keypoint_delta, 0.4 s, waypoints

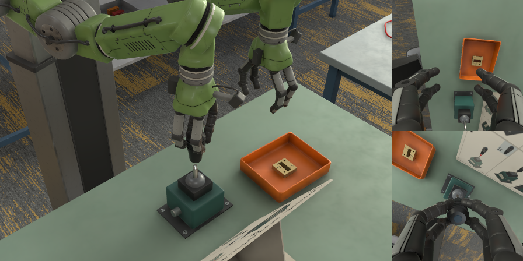R 1 623 690, 0 100 0, -37 0 -93, 12, tips 19 -14 145, 18 15 145, -18 14 145, -18 -13 145. L 160 648 871, 0 100 0, 65 0 -76, 70, tips 19 43 146, 18 -43 146, -18 -43 147, -18 42 146. Base. Camera 827, 0 65 76, 100 0 0

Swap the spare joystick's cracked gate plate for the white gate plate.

R498516501498500488507500511t498520490i508470484m508472485r508527486 L500500500t500501500i500500500m500499500r500500500 B500500500
